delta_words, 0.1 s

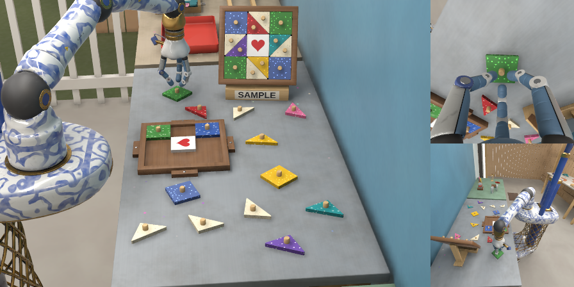R -146 939 1879, -1 100 0, 94 1 34, 22, tips 0 -19 147, 16 9 147, -17 9 147. Base. Camera 991, -1 53 85, 100 2 0

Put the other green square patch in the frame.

R left 1 down 9 tipaway 0 close 1t500501500i500500500m500500500 B500500500
